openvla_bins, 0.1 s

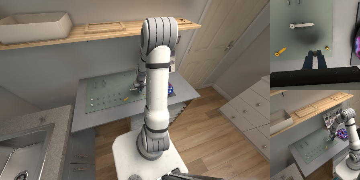R 44 7 820, -1 64 77, 96 -21 19, 12. Base. Head -21 50. Camera 705, 0 -65 -76

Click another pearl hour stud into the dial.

147 127 130 128 129 127 0 128 128 128 128 128
